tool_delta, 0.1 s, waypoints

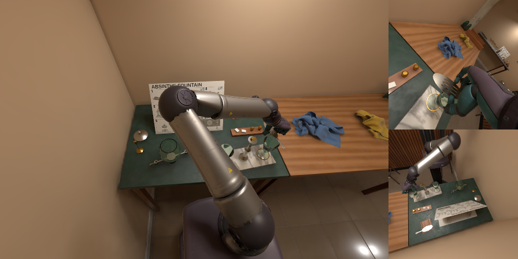R 378 611 447, 5 100 -5, 95 -3 32, 21, tips 17 22 106, 17 71 108, 7 45 64, -10 42 57, -22 41 52. Base. Camera 795, 0 79 61, 100 0 0

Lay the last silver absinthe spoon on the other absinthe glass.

R463495526501500511485t500502499i501497499m500499500r500499501l500500500 B500500500
